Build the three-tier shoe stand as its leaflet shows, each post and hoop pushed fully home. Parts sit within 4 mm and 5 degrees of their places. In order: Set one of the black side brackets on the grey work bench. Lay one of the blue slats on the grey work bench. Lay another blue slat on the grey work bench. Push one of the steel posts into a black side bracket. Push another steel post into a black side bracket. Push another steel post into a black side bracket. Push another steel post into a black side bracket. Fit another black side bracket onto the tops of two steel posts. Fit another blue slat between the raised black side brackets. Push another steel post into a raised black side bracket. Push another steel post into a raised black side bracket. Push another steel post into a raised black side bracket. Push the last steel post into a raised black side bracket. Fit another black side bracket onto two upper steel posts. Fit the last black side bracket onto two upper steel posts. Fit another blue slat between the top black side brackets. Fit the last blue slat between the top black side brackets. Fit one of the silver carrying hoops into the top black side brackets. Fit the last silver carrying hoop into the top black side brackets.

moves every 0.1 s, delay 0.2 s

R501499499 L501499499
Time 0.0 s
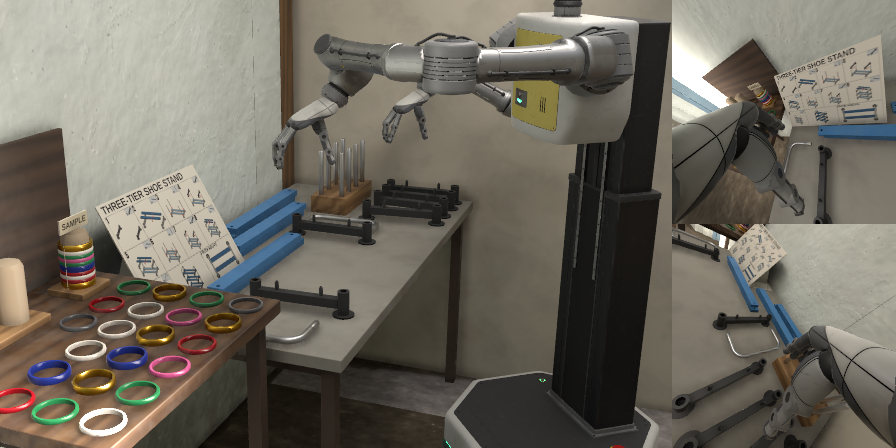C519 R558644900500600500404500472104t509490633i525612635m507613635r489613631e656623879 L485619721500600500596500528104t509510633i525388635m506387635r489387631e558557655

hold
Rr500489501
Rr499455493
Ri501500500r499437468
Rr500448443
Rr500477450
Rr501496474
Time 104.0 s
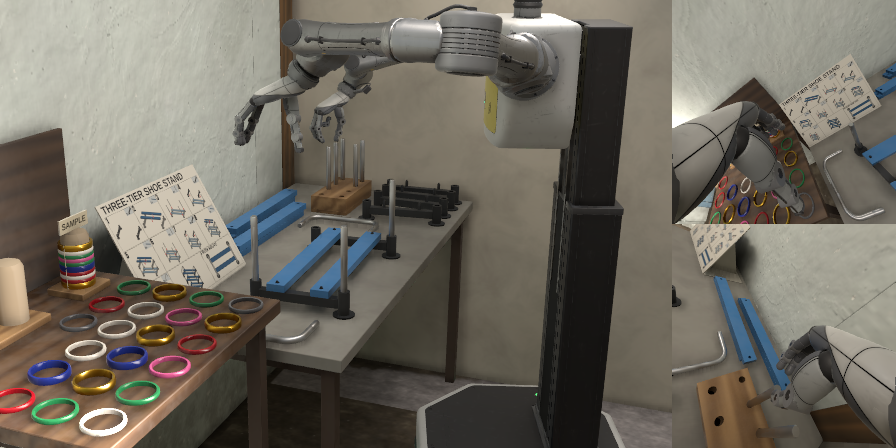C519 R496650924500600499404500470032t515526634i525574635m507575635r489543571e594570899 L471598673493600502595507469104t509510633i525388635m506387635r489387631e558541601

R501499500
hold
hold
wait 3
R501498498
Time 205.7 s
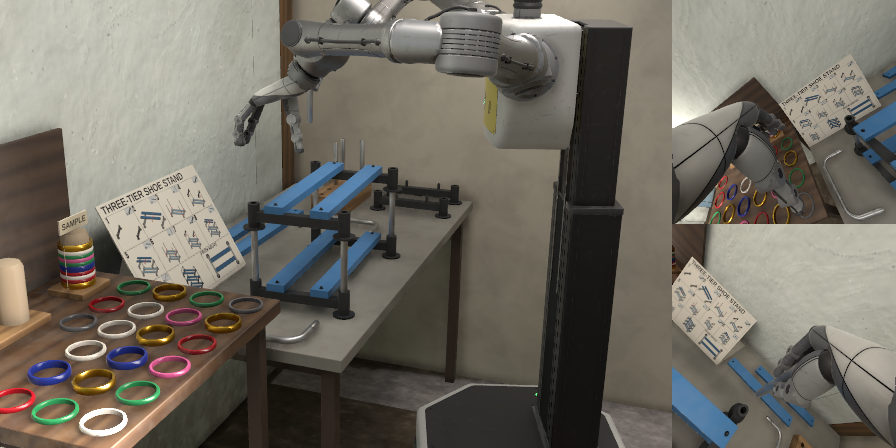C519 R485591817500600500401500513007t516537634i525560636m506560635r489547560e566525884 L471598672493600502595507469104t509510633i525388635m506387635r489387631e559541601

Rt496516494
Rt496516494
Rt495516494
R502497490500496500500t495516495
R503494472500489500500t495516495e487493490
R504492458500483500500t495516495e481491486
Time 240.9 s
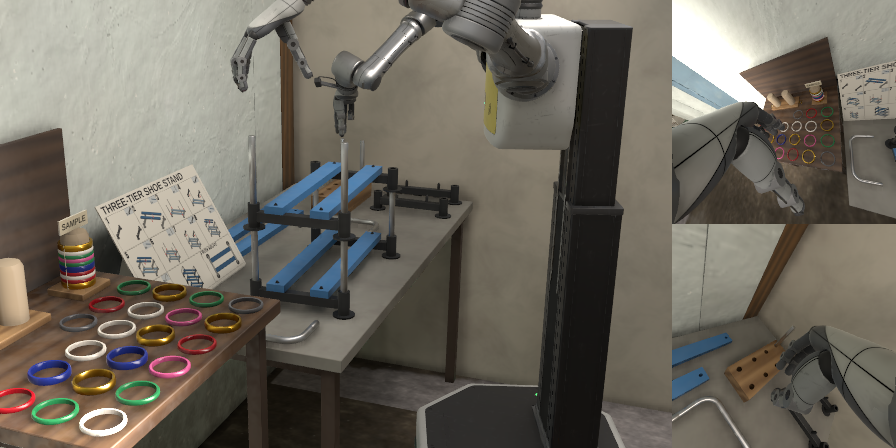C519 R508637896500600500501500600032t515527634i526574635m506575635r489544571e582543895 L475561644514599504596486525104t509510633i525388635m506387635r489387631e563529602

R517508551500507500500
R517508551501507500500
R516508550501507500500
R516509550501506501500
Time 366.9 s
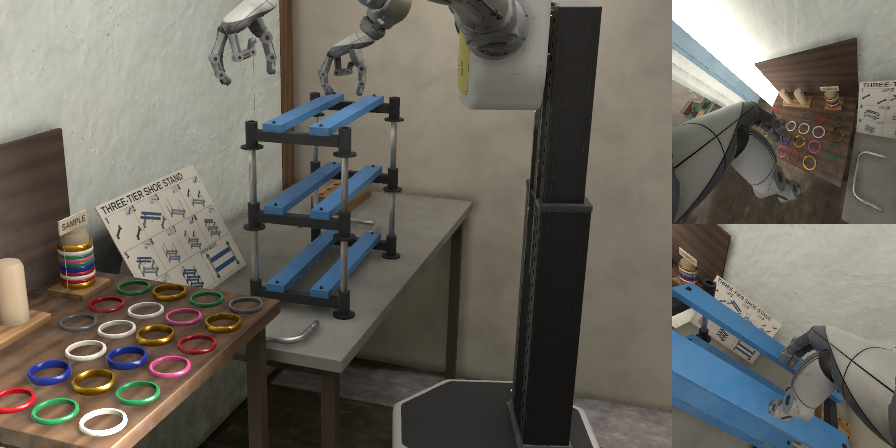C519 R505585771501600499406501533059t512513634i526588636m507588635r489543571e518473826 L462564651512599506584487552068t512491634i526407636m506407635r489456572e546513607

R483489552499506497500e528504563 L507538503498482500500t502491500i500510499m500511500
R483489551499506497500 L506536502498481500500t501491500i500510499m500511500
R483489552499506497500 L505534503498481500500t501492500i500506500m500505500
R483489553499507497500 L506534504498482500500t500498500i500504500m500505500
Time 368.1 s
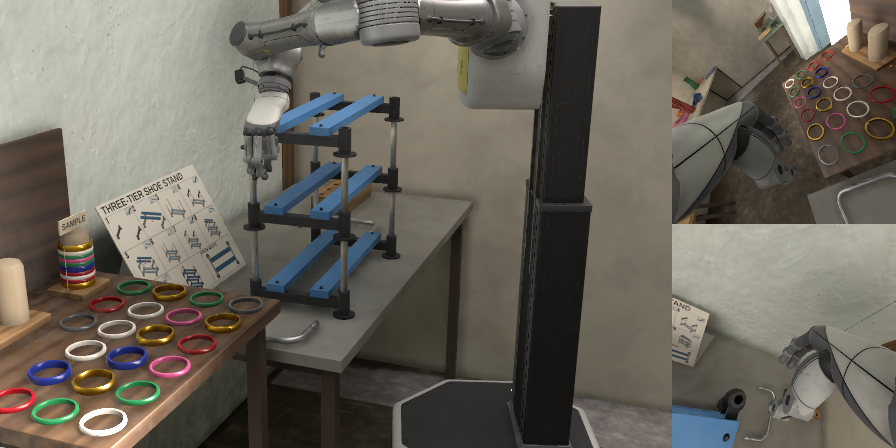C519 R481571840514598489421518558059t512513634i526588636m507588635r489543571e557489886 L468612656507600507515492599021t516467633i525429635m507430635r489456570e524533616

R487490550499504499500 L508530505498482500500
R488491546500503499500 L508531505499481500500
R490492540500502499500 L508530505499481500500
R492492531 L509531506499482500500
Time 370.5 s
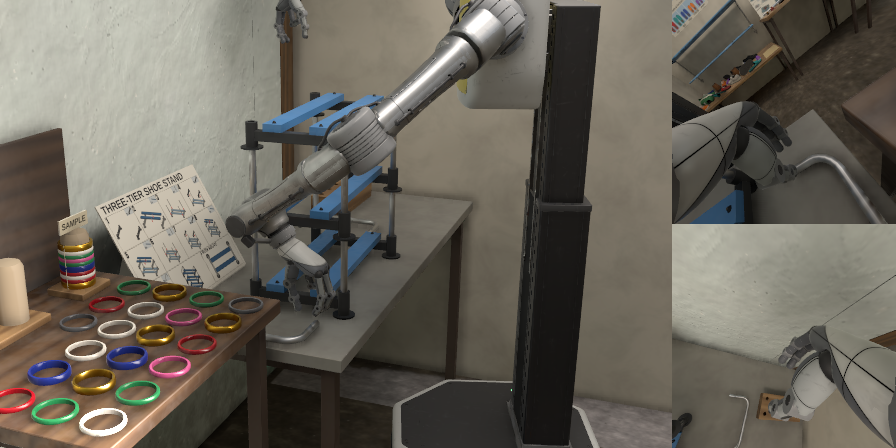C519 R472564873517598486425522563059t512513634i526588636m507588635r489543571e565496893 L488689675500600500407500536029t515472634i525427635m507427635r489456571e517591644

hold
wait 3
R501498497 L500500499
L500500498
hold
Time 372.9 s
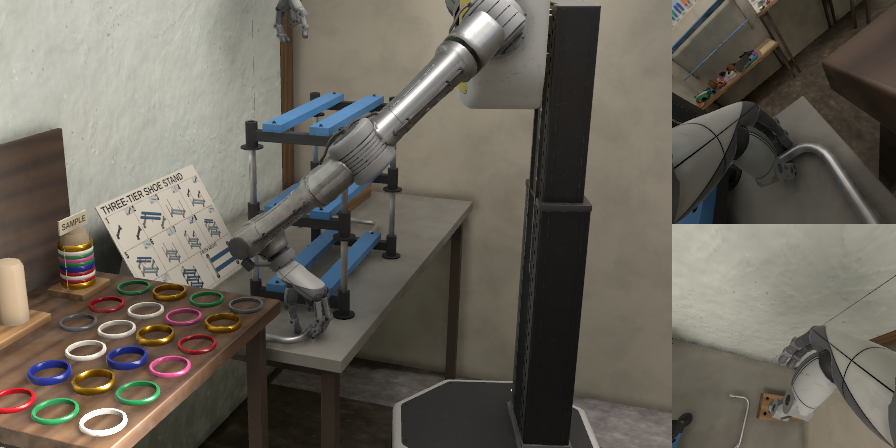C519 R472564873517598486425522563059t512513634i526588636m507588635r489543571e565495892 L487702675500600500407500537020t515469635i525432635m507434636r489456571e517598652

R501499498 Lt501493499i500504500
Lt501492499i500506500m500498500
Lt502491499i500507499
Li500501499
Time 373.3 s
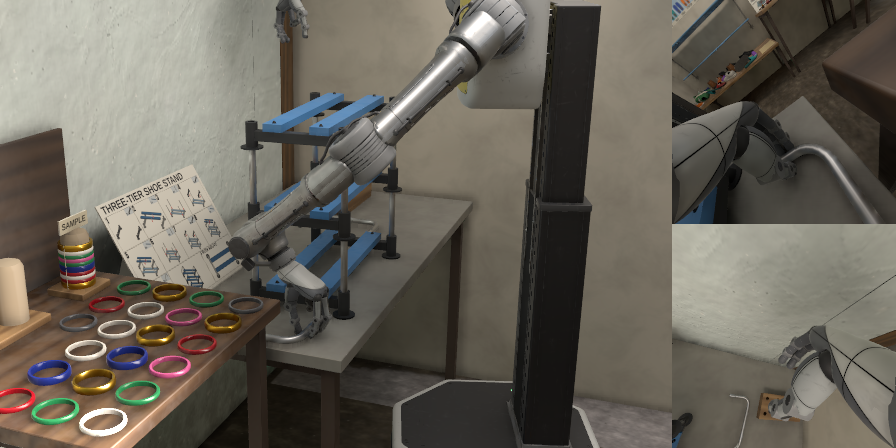C519 R472564873517598486425522563059t512513634i526588636m507588635r489543571e565495892 L487702675499600500407499537017t515469635i526436636m507434635r489456571e517598652

Lt501490497i499504498m500502499
Lt502478493i498509497m500508497r500500497
Lt504469487i497515494m499513494
Lt504467486i496517493m499512494r500500497
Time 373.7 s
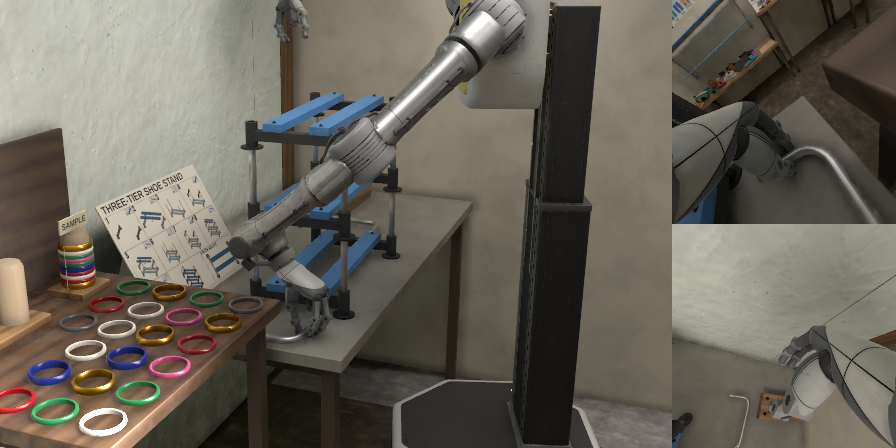C519 R472564873517598486425522563059t512513634i526588636m507588635r489543571e565495892 L487702675499600500407499537014t516466635i526438635m507435635r489456571e517598652

Lt504468487i496517493r500500497
Lt503468487m500510495r500500497
Lt503468487r500500497
Lt503468487r500499497
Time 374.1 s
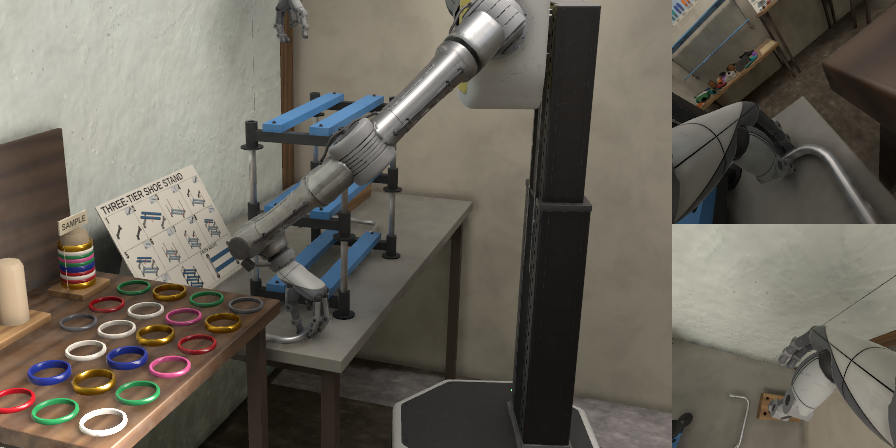C519 R472564873517598486425522563059t512513634i526588636m507588635r489543571e565495892 L487702675500600500407500537010t516464634i525439635m506438634r489456567e517598652

L505502499500499500500t503468487r500499497
L512502500500496500500t503468487r500499497
L519501501500494499500t503468487
L523501501500493499500t503468487r500499498
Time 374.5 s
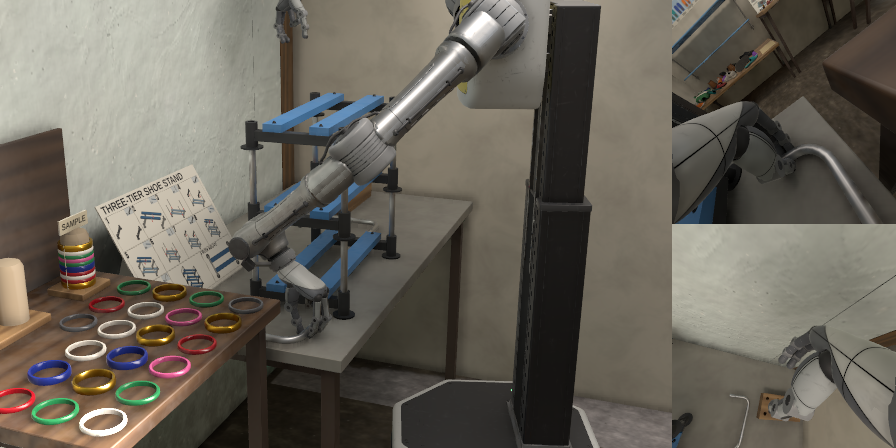C519 R472564873517598486425522563059t512513634i526588636m507588635r489543571e565495892 L489702675500600500406500534010t516464634i525439635m507438634r489455562e518598650

L523501502500493500500t503468487
L523501502500493500500t503468487r500498499
L524501502501493499500t503468487
L523501502501492499500t503468487
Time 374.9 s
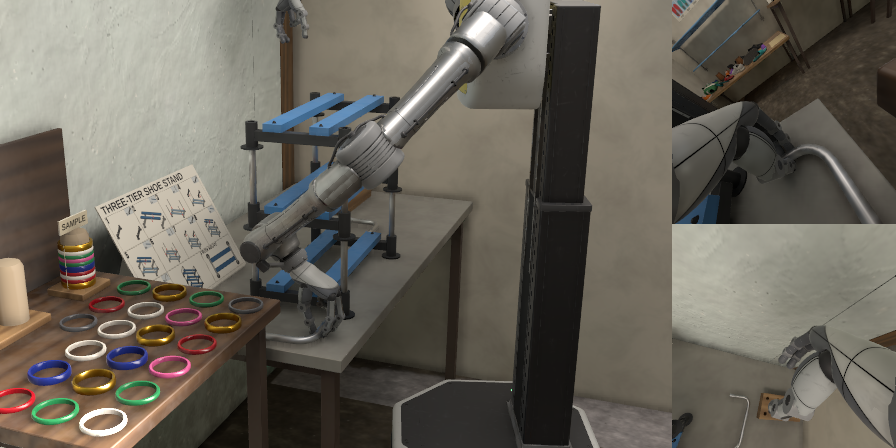C519 R472564872517598486425522563059t512513634i526588636m507588635r489543571e565495893 L497702676499600499404500526010t516464634i525439636m507438634r489454561e523598645

L523501502500492500500t502469487
L523501502500493500500t502469487
L523501501501493499500t502469487
L523501502501493499500t502468487
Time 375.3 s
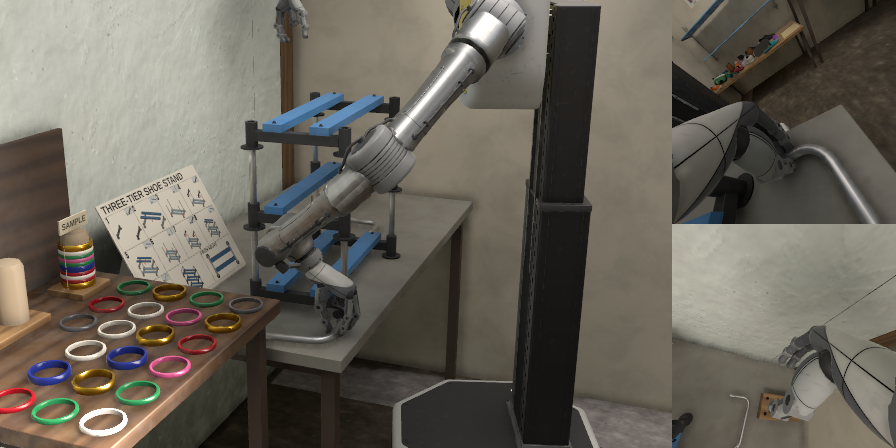C519 R472564872517598486425522563059t512513634i526588636m507588635r489543571e565495892 L507702677499600499401500515010t516464634i525439636m507438634r489453560e528599639

L523501502501493500500t502468487
L523501502500493500500t502469487
L522501501500493499500t502469487
L519501501501494499500t502468487
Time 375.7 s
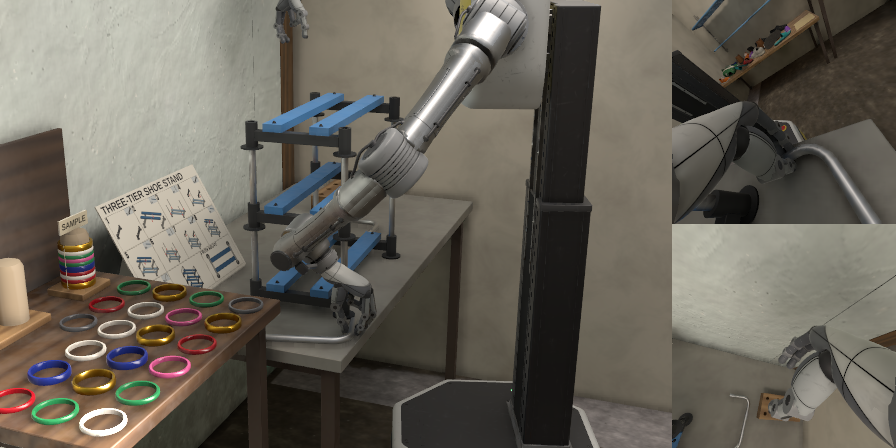C519 R472564872517598486425522563059t512513634i526588636m507588635r489543571e565495892 L516702678499600500400499504010t516464634i525439636m507438634r489453560e533600634

L514501501501495500500t502468487
L508501500t502468487
Lt502468487
L502501499500500499500t502468487
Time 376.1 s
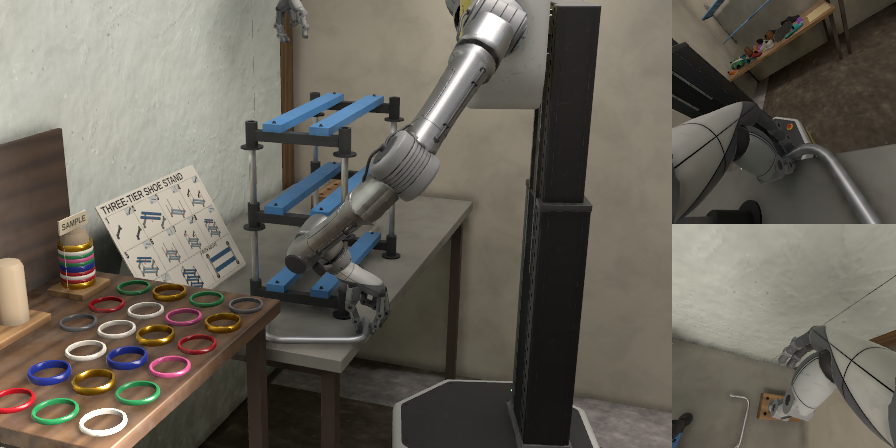C519 R472564872517598486425522563059t512513634i526588636m507588635r489543571e565495892 L521702679499600500400499498010t516464634i525439636m507438634r489453560e537600632

Lt502468487
Lt502469487
Lt500483495i499509497m499505498
Lt500499500i500501500m500501500
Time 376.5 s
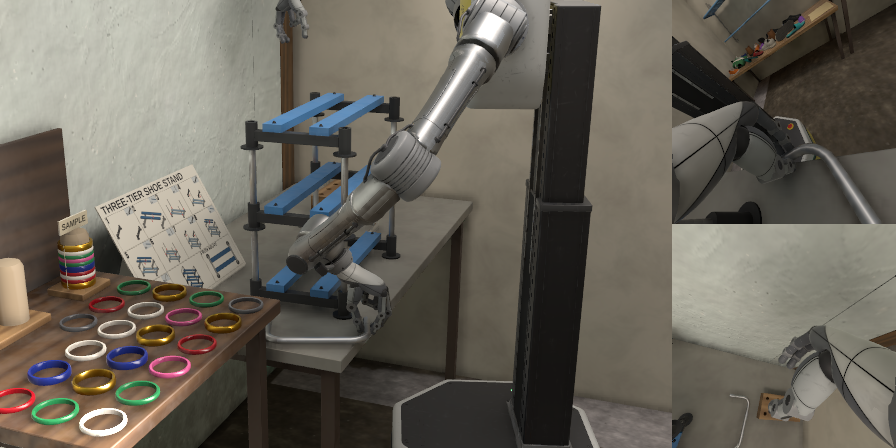C519 R472564872517598486425522563059t512513634i526588636m507588635r489543571e565495892 L521702679500600500400500498010t516465635i526439636m507438634r489453560e537600632

Lt500501500i500499500m500499500
hold
Lt500501500i499499500m500499500
Lt500501500m500499500
Lt499505500i499495500m500495500
Lt499508499i500489499m500489500r500502505
Lt499509500m500490501
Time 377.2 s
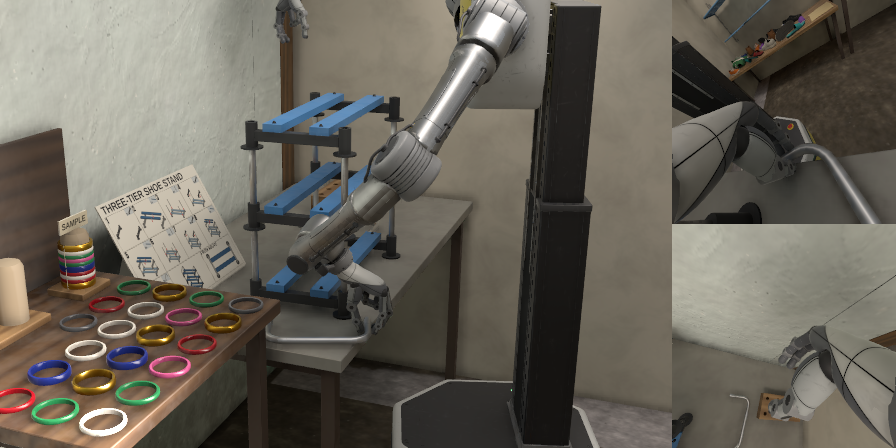C519 R472564872517598486425522563059t512513634i526588636m507588635r489543571e565495892 L521702679500600500400500498015t516466634i525435636m507434634r489453560e537600632

Lt498509500i501495500m500495501r500501506
Lt499507501m500500501r500501506
hold
Lt499505501m500501500r500501504
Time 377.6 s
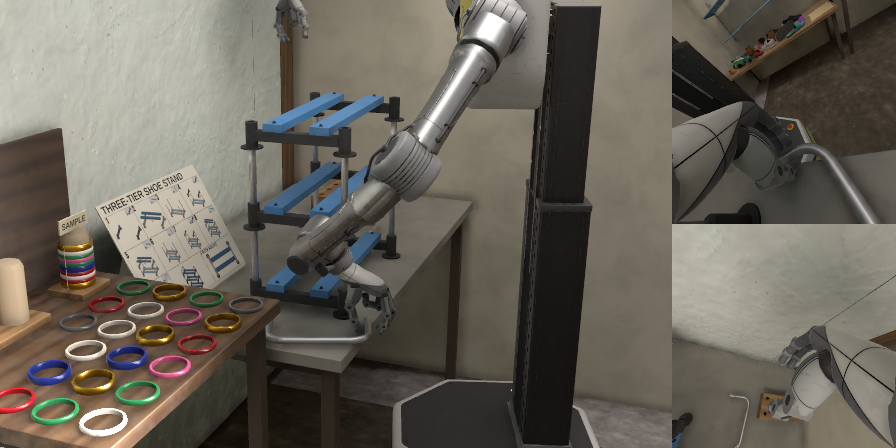C519 R472564872517598486425522563059t512513634i526588636m507588635r489543571e565495892 L521703679500600500400500498030t515472633i525426636m507426635r489455567e537600632

Lr500501502
hold
Lt499503501
hold
L500494500
L501483500
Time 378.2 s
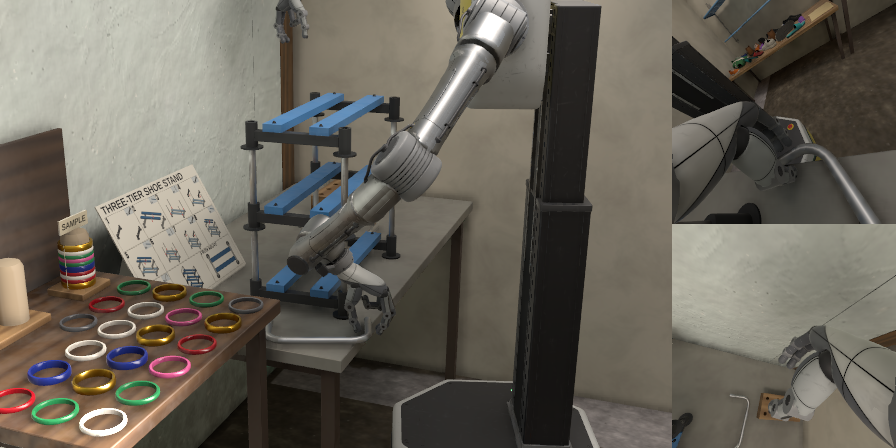C519 R472564872517598486425522563059t512513634i526588636m507588635r489543571e565495892 L521702679500600500400500498030t515473634i526427636m507426635r489457571e537600632

L500472499500498500500t500498500
L499466499500495500500t501497500
L494467496500491500500t500498500i500499500m500499500
L487473493500486499500
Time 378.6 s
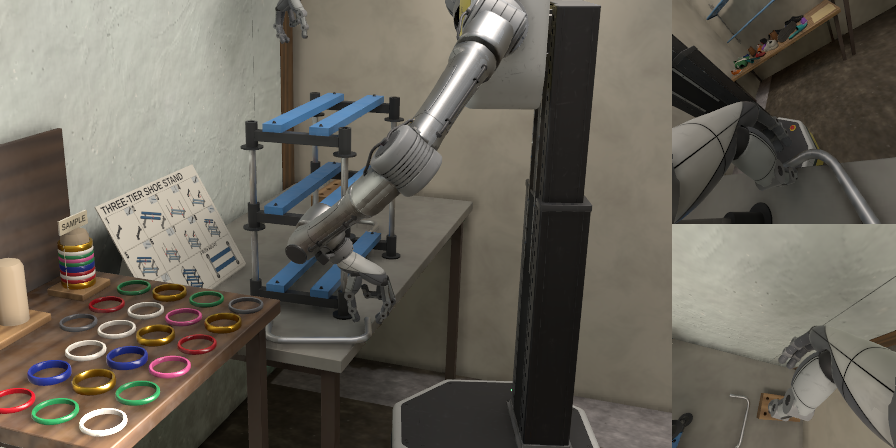C519 R472564872517598486425522563059t512513634i526588636m507588635r489543571e565495892 L521692679500600500400500494031t514474635i526427636m507426635r489457571e537594627

L481482490501482499500
L479491488501481500500
L479497488500482500500
L480501490500482500500
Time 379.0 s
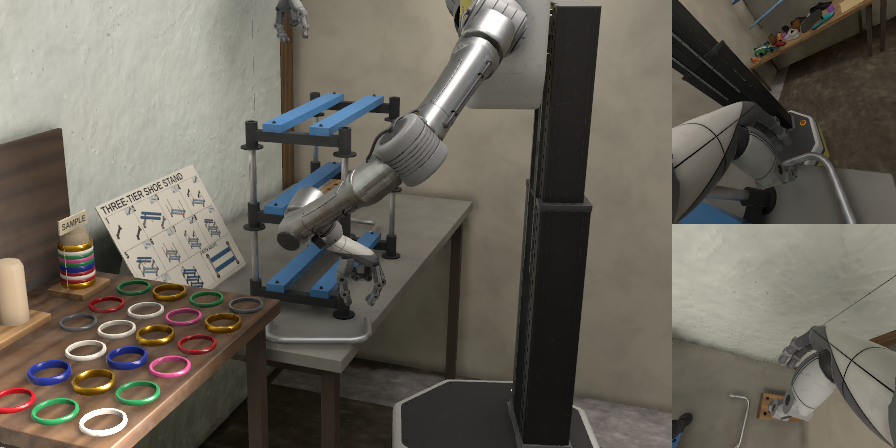C519 R472564872517598486425522563059t512513634i526588636m507588635r489543571e565495892 L514684675500600500404500471032t515473635i526426636m507425635r489457571e539590622

L481503491500482501500
L482504490500482501500
L482504491500482501500
L483504491500481501500
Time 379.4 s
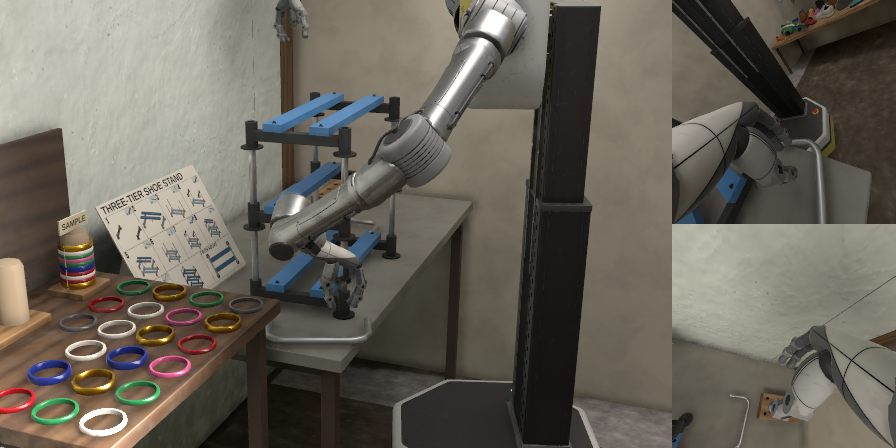C519 R472564872517598486425522563059t512513634i526588636m507588635r489543571e565495892 L505685671500600500416500446032t515473635i526426636m507425635r489457571e540591622

L483503491500481501500
L483502491500482500500
L483498491500482501500
L483494491500482501500
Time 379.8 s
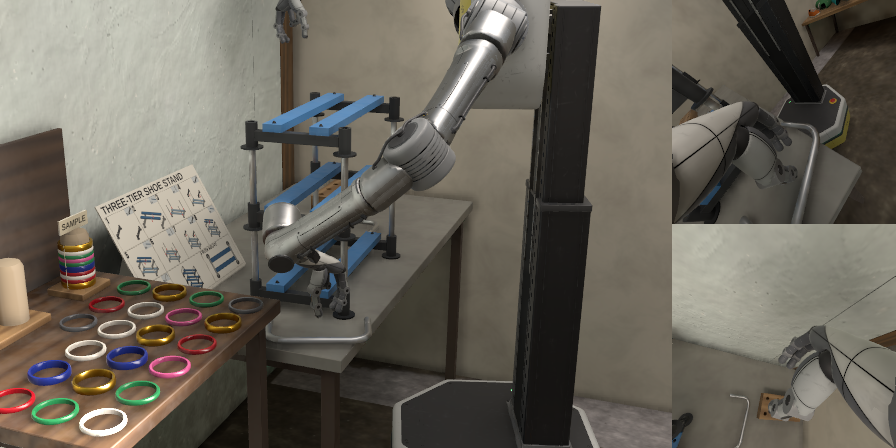C519 R472564872517598486425522563059t512513634i526588636m507588635r489543571e565495892 L496687667501600500436501423032t515473635i526426636m507425635r489457571e542592622

L487489493500482501500
L494483496500482501500
L501479498500482501500
L505478501500482500500
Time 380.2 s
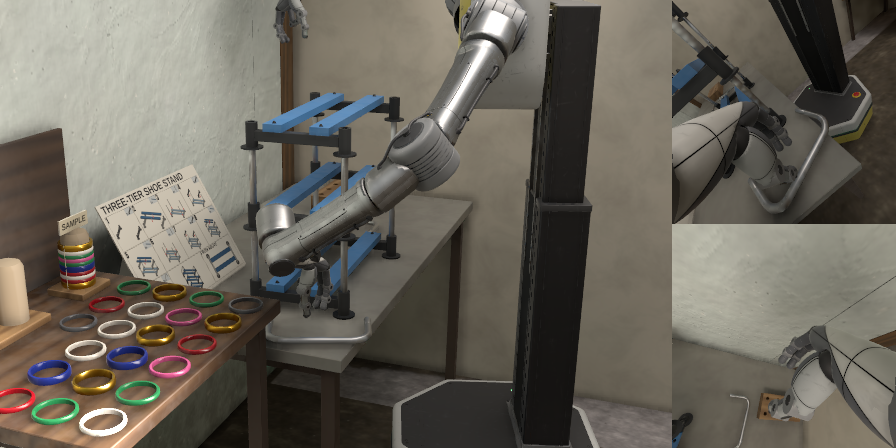C519 R472564872517598486425522563059t512513634i526588636m507588635r489543571e565495892 L491683664500600500456500410032t515473635i526426636m507425635r489457571e545590618

L507488502500482500500e521496488
L508505502501482500500
L506518502501484500500
L503522501500486501500
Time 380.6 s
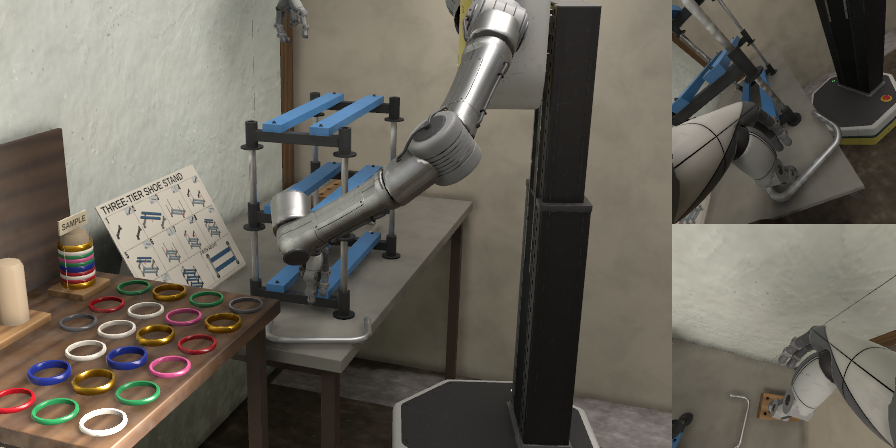C519 R472564872517598486425522563059t512513634i526588636m507588635r489543571e565495892 L494678665501600500482500402032t515473635i526426636m507425635r489457571e554588613

L502521500500489501500
L502517500500492501500
L502512501500495501500
L501506500
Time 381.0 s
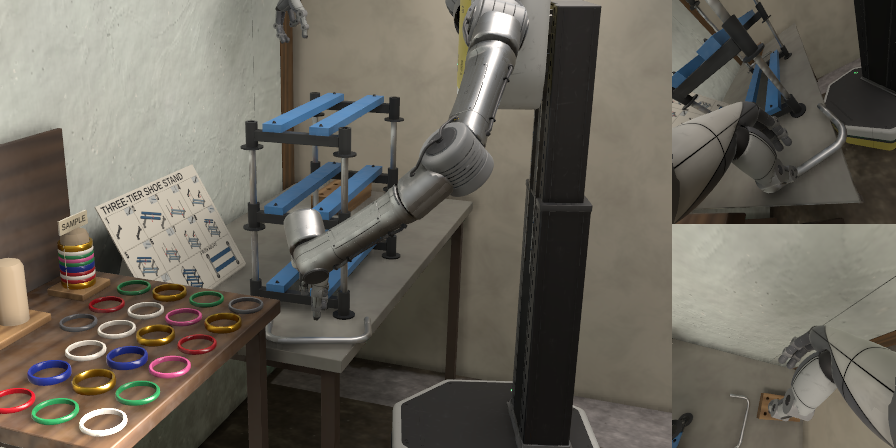C519 R472564872517598486425522563059t512513634i526588636m507588635r489543571e565495892 L494688665500600500500500400032t515473635i526426636m507425635r489457571e558593615

L501501500500499500500
hold
hold
hold
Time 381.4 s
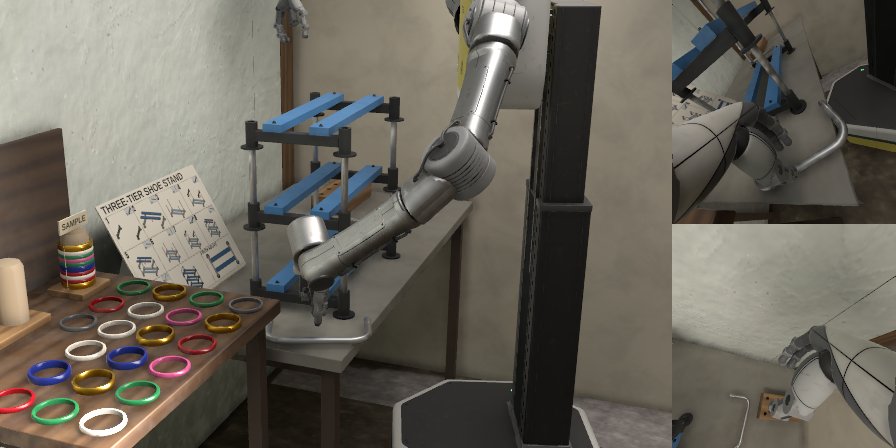C519 R472564872517598486425522563059t512513634i526588636m507588635r489543571e565495892 L494689665500600500502500400032t515473635i526426636m507425635r489457571e559594615

L501510499
L501520499
L501525500
L500524499
L500520500
